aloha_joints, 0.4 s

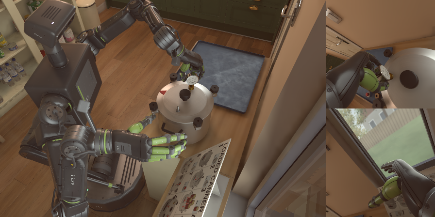R joints 50 56 11 120 60 -78 89, 476 -341 412, 69 68 -25, 72 -66 20, 96, tips 15 -12 123, 21 106 124, 4 106 125, -13 107 122, -28 104 102. L joints 121 16 -99 85 83 -88 82, 542 39 237, 0 1 -100, -96 -26 0, 31, tips 16 -15 124, 16 -77 126, 7 -43 66, -10 -40 59, -21 -40 53. Torso joints 294. Base. Camera 525 -684 898, -10 64 -77, 99 10 -4
[2.115, 0.281, -1.735, 1.482, 1.450, -1.535, 1.429, 0.32, 0.016, -0.015, 0.124, 0.016, -0.077, 0.126, 0.007, -0.043, 0.066, -0.010, -0.040, 0.059, -0.021, -0.040, 0.053, 0.866, 0.984, 0.197, 2.092, 1.044, -1.362, 1.548, 1.00, 0.015, -0.012, 0.123, 0.021, 0.106, 0.124, 0.004, 0.106, 0.125, -0.013, 0.107, 0.122, -0.028, 0.104, 0.102, 0.294, 0.000, 0.000, 0.000]

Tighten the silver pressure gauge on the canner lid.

[1.960, 0.480, -1.553, 1.499, 1.614, -1.219, 0.487, 0.16, 0.016, -0.034, 0.121, 0.017, -0.060, 0.123, 0.007, -0.043, 0.063, -0.010, -0.041, 0.057, -0.021, -0.041, 0.052, 0.857, 0.983, 0.205, 2.093, 1.045, -1.360, 1.546, 1.00, 0.015, -0.012, 0.123, 0.021, 0.106, 0.124, 0.004, 0.106, 0.125, -0.013, 0.107, 0.122, -0.028, 0.104, 0.102, 0.295, 0.000, 0.000, 0.000]
